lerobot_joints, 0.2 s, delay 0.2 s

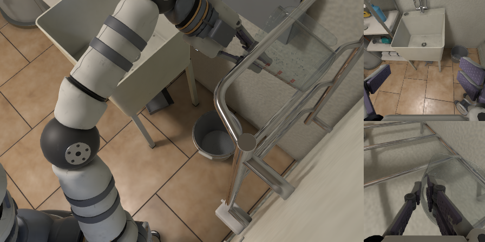R joints 158 -11 -51 60 -9 -82 97, 349 -487 1257, -9 -71 -70, 72 -53 45, 11. L joints 157 76 88 127 111 83 21, 312 233 1170, 69 -32 -65, -54 -82 -18, 120. Torso joints 442. Camera 14 -420 1773, 37 12 -92, 6 -99 -10
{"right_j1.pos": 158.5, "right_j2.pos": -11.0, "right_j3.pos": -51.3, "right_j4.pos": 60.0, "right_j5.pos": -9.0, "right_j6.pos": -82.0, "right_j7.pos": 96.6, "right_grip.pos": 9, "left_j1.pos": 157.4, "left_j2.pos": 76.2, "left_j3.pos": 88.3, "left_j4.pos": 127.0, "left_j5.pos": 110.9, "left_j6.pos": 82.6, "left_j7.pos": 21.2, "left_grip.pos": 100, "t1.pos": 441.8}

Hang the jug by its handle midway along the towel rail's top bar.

{"right_j1.pos": 158.5, "right_j2.pos": -11.0, "right_j3.pos": -51.2, "right_j4.pos": 60.5, "right_j5.pos": -8.8, "right_j6.pos": -82.0, "right_j7.pos": 96.6, "right_grip.pos": 42, "left_j1.pos": 157.4, "left_j2.pos": 76.2, "left_j3.pos": 88.3, "left_j4.pos": 127.0, "left_j5.pos": 110.9, "left_j6.pos": 82.6, "left_j7.pos": 21.2, "left_grip.pos": 100, "t1.pos": 441.7}
